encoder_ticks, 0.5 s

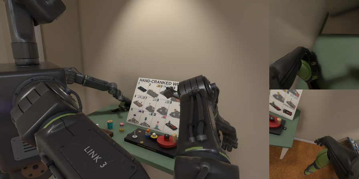R joints 40 76 -29 125 64 -79 42, 433 -331 968, -1 0 -100, 100 1 -1, 96, tips 15 -12 123, 21 106 124, 4 106 125, -13 107 122, -28 104 102. L joints 79 59 -101 71 63 -35 20, 595 462 798, 3 25 -97, -99 11 0, 12, tips 17 -27 106, 18 -66 108, 6 -43 74, -10 -40 67, -21 -39 59. Torso joints 380. Base. Camera 17 -589 1264, 52 82 -24, 85 -53 -1
2505,2910,1721,3473,2773,1153,2522,96,15,-12,123,21,106,124,4,106,125,-13,107,122,-28,104,102,2944,2718,896,2860,2768,1650,2277,12,17,-27,106,18,-66,108,6,-43,74,-10,-40,67,-21,-39,59,380,0,0,2048

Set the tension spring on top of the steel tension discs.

2505,2911,1721,3474,2774,1153,2523,96,15,-12,123,21,106,124,4,106,125,-13,107,122,-28,104,102,2942,2721,896,2863,2765,1651,2279,6,17,-32,106,18,-61,108,6,-43,75,-10,-40,67,-21,-39,59,380,0,0,2048
